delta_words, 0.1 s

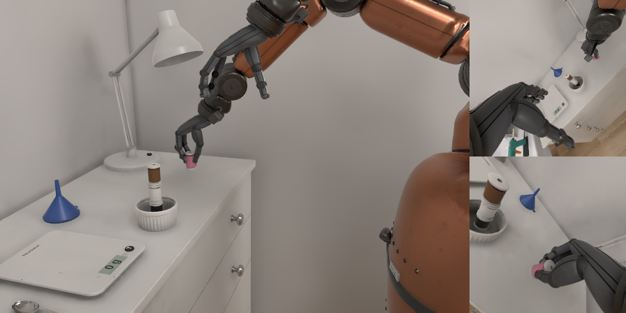R -112 324 991, 1 100 1, -96 0 29, 10, tips 13 28 105, 18 49 105, 3 51 106, -11 44 102. L 1 121 730, 0 100 0, 96 0 -29, 81, tips 13 10 103, 18 -89 104, 3 -89 105, -11 -90 102. Camera 1230, 0 31 95, 100 1 0

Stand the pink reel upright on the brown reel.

R left 17 up 32 near 37 close 10t499504499i499499500m501497498r500500500 L right 0
